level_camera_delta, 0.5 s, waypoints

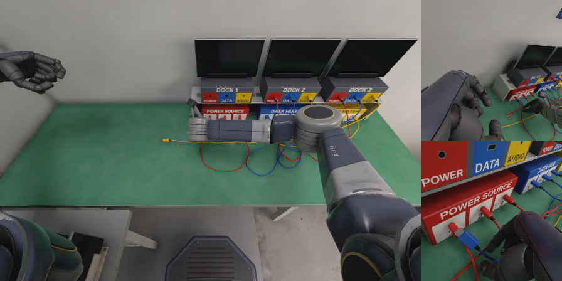R 16 576 469, -21 91 37, 87 0 49, 5, tips 15 33 124, 16 62 125, 6 44 74, -10 41 66, -21 39 59. L -383 268 372, 82 56 -16, -19 0 -98, 12, tips 18 -28 107, 17 -66 108, 6 -43 74, -10 -40 66, -21 -39 59. Base. Head 0 54. Camera 1407, 0 81 59, 100 0 0

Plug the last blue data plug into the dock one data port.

R500500500500501499499t500500500i500500500m500500499r500500500l500500500 L501499500500500500501t500500501i500500500m500500500r500500500l500500499 B500500501 E499499
